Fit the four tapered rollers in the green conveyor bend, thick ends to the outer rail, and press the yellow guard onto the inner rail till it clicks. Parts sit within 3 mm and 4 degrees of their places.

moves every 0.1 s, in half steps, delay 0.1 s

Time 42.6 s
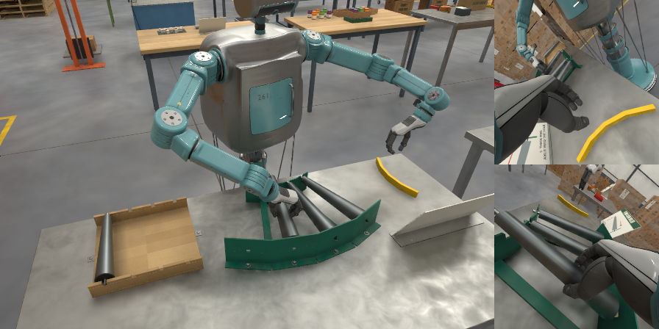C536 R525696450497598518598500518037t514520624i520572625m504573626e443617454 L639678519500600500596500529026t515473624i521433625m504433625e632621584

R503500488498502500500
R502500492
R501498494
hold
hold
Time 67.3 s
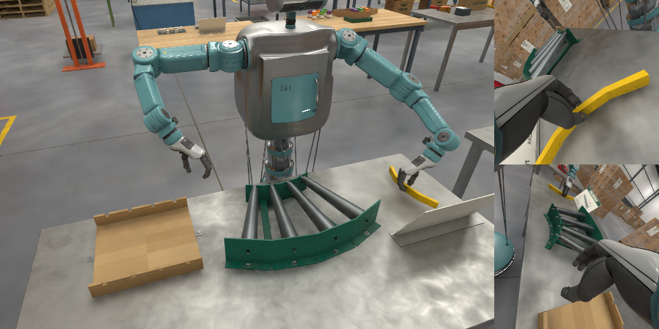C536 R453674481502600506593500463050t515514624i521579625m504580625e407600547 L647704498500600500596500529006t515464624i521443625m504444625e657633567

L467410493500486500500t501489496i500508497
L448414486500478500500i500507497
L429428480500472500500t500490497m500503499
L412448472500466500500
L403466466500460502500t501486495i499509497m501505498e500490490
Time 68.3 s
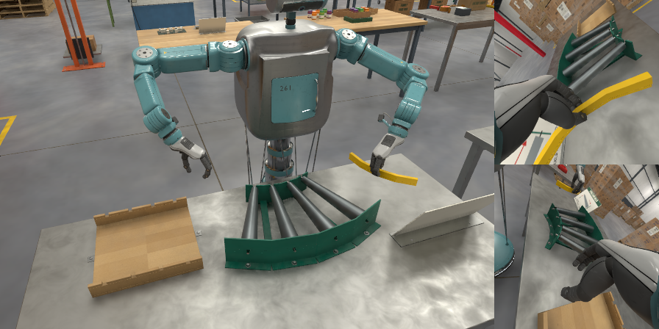C536 R453674481502600506593500463050t515514624i521579625m504580625e407600547 L605681486501600500564500577006t515465624i521444626m505444625e657629563

L383498484500452502500t501491497i499506497
L382500494500454502500t501493498i500505498m500503499
L381500500500456500500
L382500506498456500500t501489496i500507497m500504498
L382498512498456500500t501487496i499508497
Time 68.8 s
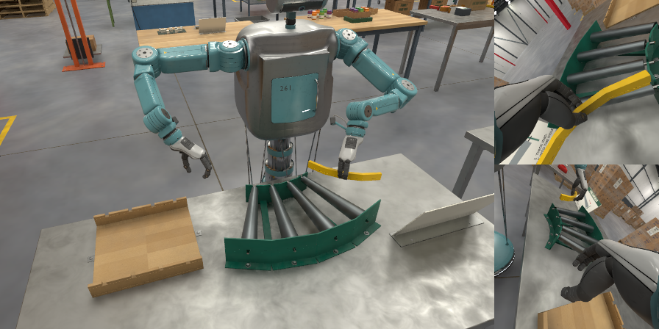C536 R453674481502600506593500463050t515514624i521579625m504580625e407600547 L573681483500600501528499596007t515465624i521443625m504444625e637640548

L383498517500456500500t501488496e386530452
L383500519500458500500t501485495i499509497m500505498e377522456
L383502519500458500500t501484495i500510497e371514465
L385504519500460500500i500511496e373494465
L398512514500466500500e389476467
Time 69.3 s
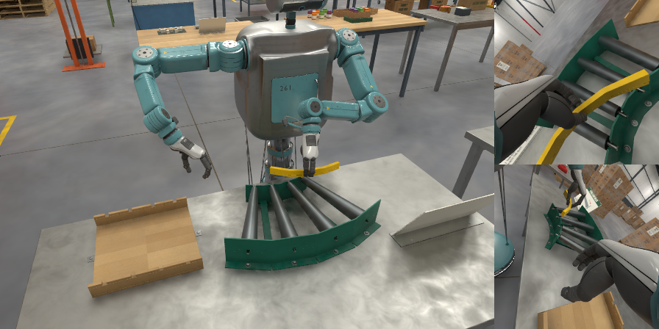C536 R453674481502600506593500463050t515514624i521579625m504580625e407600547 L542681488500600501489499599006t515465624i521444625m504444625e605644537

L420520509498472500500t501487496i499509497e408480481
L448526505498480500500t501489497i499507498m500504498e435496498
L469524503500488502500t501491497i499505498e460504505
L487518501t500493498i499505498m500503499
L496508499t500494498i500504498m500502499
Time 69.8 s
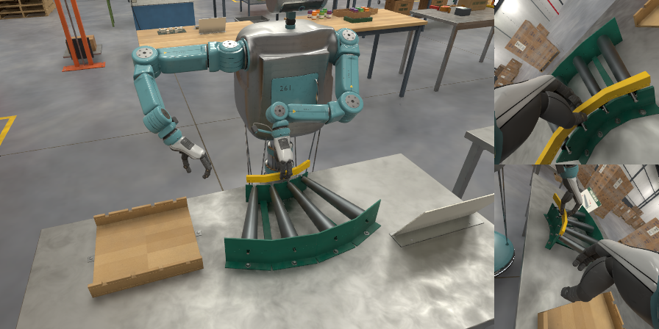C536 R453674481502600506593500463050t515514624i521579625m504580625e407600547 L527687490500600500469500595006t516465624i521443626m504444625e589642536

L500504500t500495499i500503499
hold
Lt500492498i499504499
L500498500
Lt500493498
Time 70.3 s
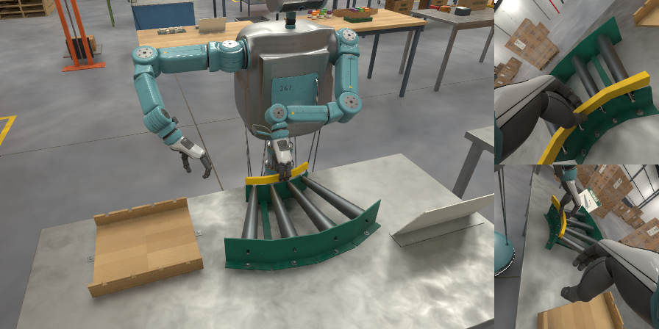C536 R453674481502600506593500463050t515514624i521579625m504580625e407600547 L526687490500600500470500595007t515466625i521443626m504444625e589643536

Lt500495498i500504499
Li500503499
Lt500496499m500501499
L500500500t500494498m500502499
L500502500502502500500t501490497i500506498m501503499
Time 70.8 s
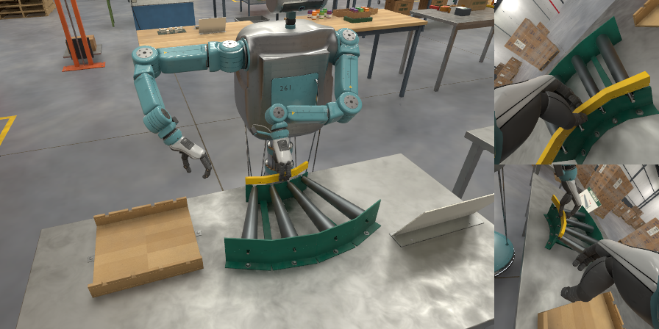C536 R453674481502600506593500463050t515514624i521579625m504580625e407600547 L526687490500600500470500595008t515466624i521443626m504444625e589643536

L500506498502504500500t501488497i500507498
L501510496503506503500t501487496i500508497m501504498
L501512496505508503500
L501514496503506503500t501490497i499507497m500504498
L500516498502504502500t501491497i499505498m500503499
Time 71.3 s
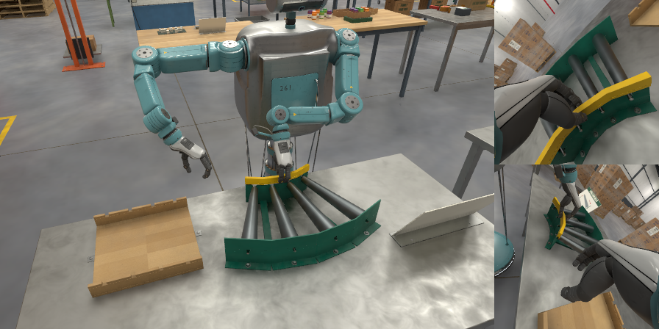C536 R453674481502600506593500463050t515514624i521579625m504580625e407600547 L526689489498600503475496597006t515465624i522444625m505444625e591643536

L500514500
L500508500
Lt501490497i500506498
Lt501489497i500507498
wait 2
Lt500490497
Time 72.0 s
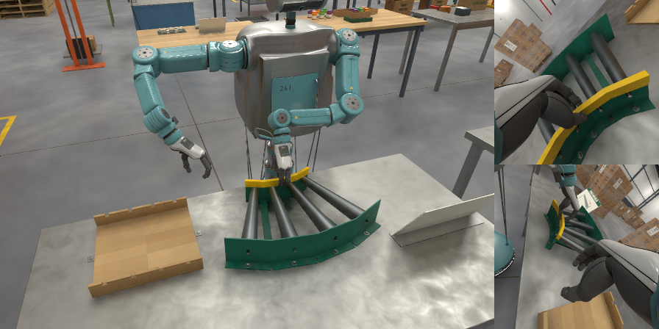C536 R453674481502600506593500463050t515514624i521579625m504580625e407600547 L526692489497600503476496597007t516465624i521443625m504444625e591644537

Lt500492498i499505498
Lt500493498
Lt500494498i499504498m500502499
Lt501490497i499506498m500503499
Lt503475490i499516494m500508496
Lt505460478i498526487m500514493
Lt507453470i498531481m501517490
hold
L500502500i497532481
L500504500m503516491
L500508500
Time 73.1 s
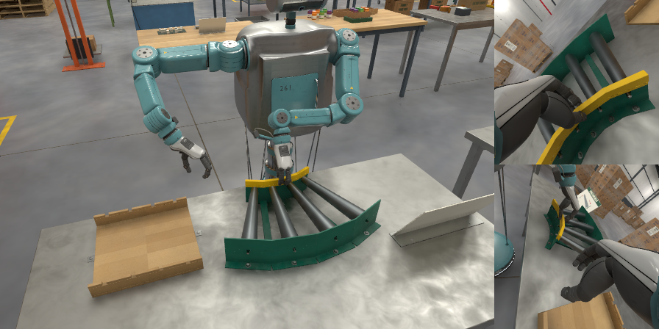C536 R453674481502600506593500463050t515514624i521579625m504580625e407600547 L526692489497600503476496597004t515464624i521445625m502446624e591644537

L500512500
L500518500
L500526500
L500528500
L500528500
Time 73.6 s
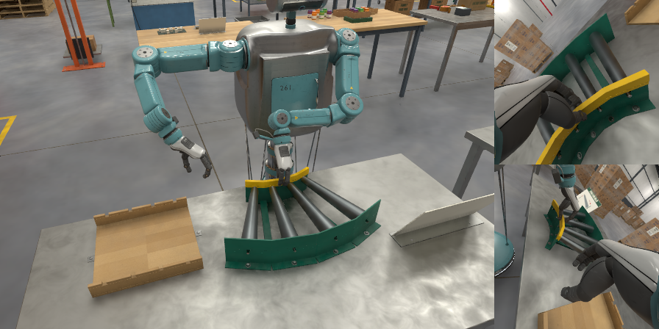C536 R453674482502600505593500463050t515514624i521579625m504580625e407600547 L526693489497600502476497597004t516464624i521445625m506445624e591645537

L498528500
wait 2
L498524500
L498520500
L498512500
L498504500
L498500500
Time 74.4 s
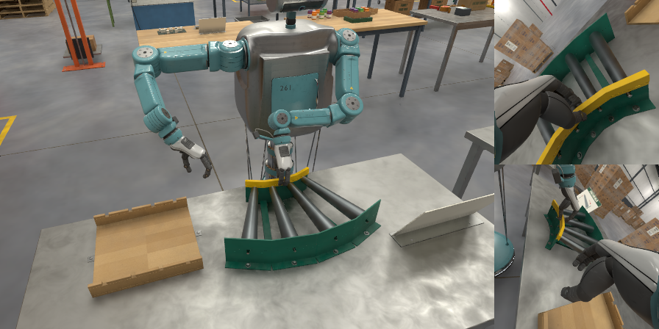C536 R453674482502600506593500463050t515514624i521579625m504580625e407600547 L527692489497600503476496597004t516464624i521445625m506445624e591645537

L498496500
hold
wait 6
Lt503474489i498517492m499509496
Lt500501500i500501500m500501500
Li501499500m500499500
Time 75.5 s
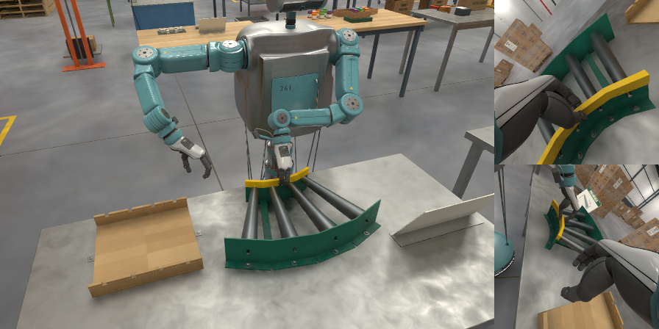C536 R453674481502600506593500463050t515514624i521579625m504580625e407600547 L526692489497600503476496597006t515465624i519444625m505445625e591645537

Lt501501500i502499500m501498500
Lt501501499i501498499m501498499
Lt500502499i500498499m501498499
Lt500503500i500495500m499495500
hold
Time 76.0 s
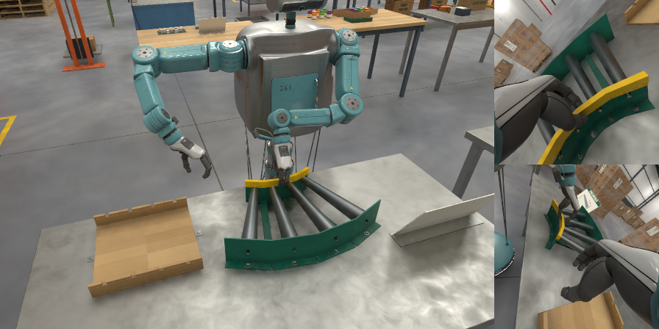C536 R453674481502600506593500463050t515514624i521579625m504580625e407600547 L526692489497600503476496597013t516468624i521440625m507441625e591644537

L500496500t500505501i500493501m498492501
L500488500t500509500i500490500m499490500
L502470500i500492500e505484489
L505450503t500505500e511466478
L513434507e522444466
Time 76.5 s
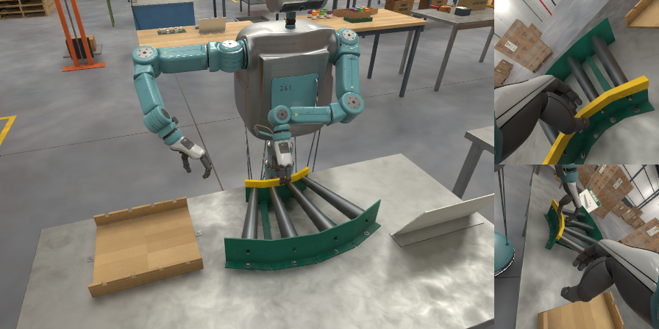C536 R453674481502600506593500463050t515514624i521579625m504580625e407600547 L527686490497600503476496597033t515477624i521429625m505429625e592641534

L519422515m499499500e532426460
L534422524e545428465
L551434536e557436476
L562452543e565448486
L564470545e564460496
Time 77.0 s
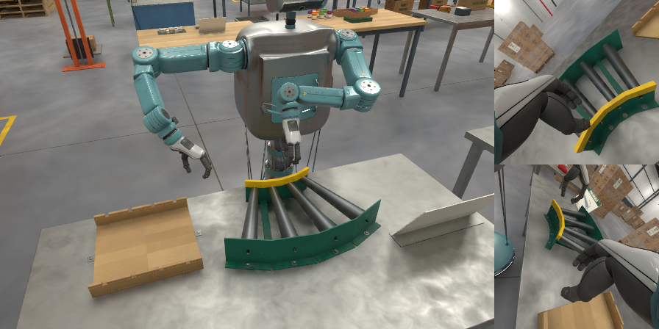C536 R453674481503600506593500463050t515514624i521579625m504580625e407600547 L537668497497600503476497597034t515478624i521429625m504428625e605624527

L552486541e555472502
L539494529e538478503
L523498515e520486501
hold
hold
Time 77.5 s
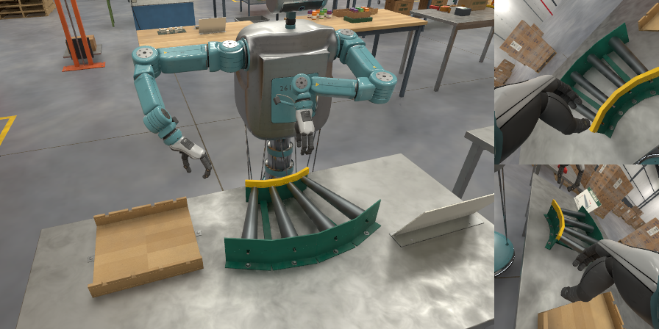C536 R453674481502600506593500463050t515514624i521579625m504580625e407600547 L546666503497600503476496597034t515478624i521429625m504428625e614619527

L500500500
hold
hold
hold
hold
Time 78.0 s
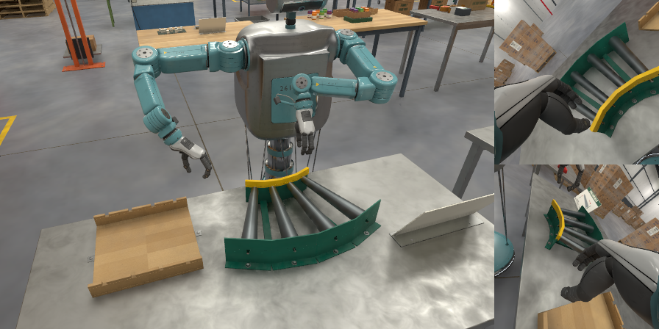C536 R453674481502600506593500463050t515514624i521579625m504580625e407600547 L546666503497600503476496597034t515478624i521429625m504428625e614619527

hold
hold
hold
hold
hold
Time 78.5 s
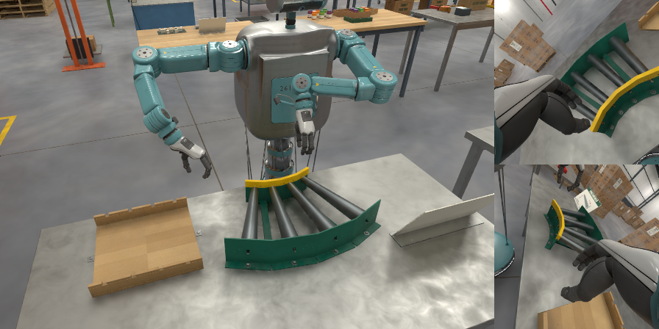C536 R453674481502600506593500463050t515514624i521579625m504580625e407600547 L546666503497600503476496597034t515478624i521429625m504428625e614619527

done
